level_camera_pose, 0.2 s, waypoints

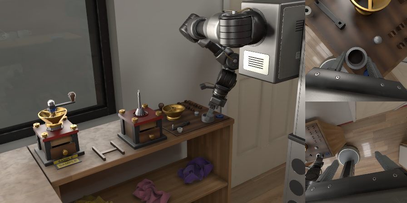R 531 307 1769, 0 100 0, 85 0 52, 110. L 235 642 1505, -36 92 13, 33 0 94, 59. Base. Camera 674, -2 35 94, 100 5 0
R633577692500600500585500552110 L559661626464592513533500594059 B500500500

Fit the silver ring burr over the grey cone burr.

L557655626464592513533500594049
